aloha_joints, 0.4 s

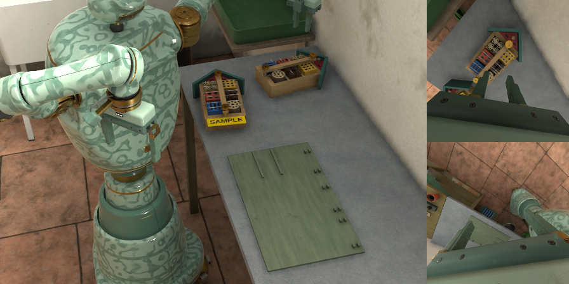R joints 146 42 -110 87 -105 135 -112, 440 -261 456, -1 0 -100, -96 -26 1, 110. L joints 86 117 -74 89 135 -120 109, 183 691 242, -1 1 -100, 100 10 0, 37. Torso joints 354. Base. Camera 1196 -760 1262, -53 52 -67, 71 70 -2
[1.498, 2.048, -1.288, 1.551, 2.357, -2.094, 1.899, 0.34, 2.545, 0.737, -1.926, 1.523, -1.838, 2.365, -1.962, 1.00, 0.354, 0.000, 0.000, 0.000]

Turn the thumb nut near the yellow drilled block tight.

done
